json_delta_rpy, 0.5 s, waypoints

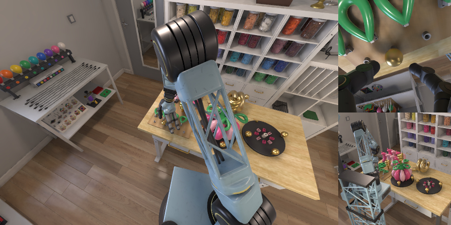R 509 373 84, -24 14 -96, -62 -78 5, 54, tips 0 -40 176, 30 122 159, 0 38 178, -30 125 157. Base. Camera 13 220 849, 59 14 -79, 22 -97 0

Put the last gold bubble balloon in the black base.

{"arm": {"position": {"x": 1.0, "y": 0.0, "z": -27.9}, "grip": 0.22, "thumb": {"thumb_x": 0.0, "thumb_y": 12.3, "thumb_z": 0.0}, "index": {"index_x": 0.0, "index_y": 2.0, "index_z": -2.0}, "middle": {"middle_x": 0.0, "middle_y": -12.0, "middle_z": 0.0}, "ring": {"ring_x": 0.0, "ring_y": -0.6, "ring_z": 0.5}}}
